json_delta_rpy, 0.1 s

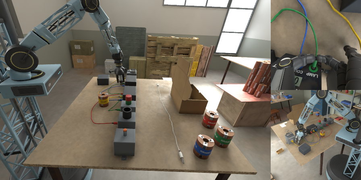R 648 321 816, 10 -11 -99, 8 99 -10, 1, tips 0 -14 158, 30 98 175, 0 11 160, -30 97 175. Base. Camera 488 -835 1360, 23 86 -46, 97 -24 4

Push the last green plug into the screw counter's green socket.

{"arm": {"position": {"x": 4.6, "y": -1.0, "z": 0.1}, "grip": 0.00}, "base": {"forward": -0.2, "left": 0.0, "turn_left": 0.0}}
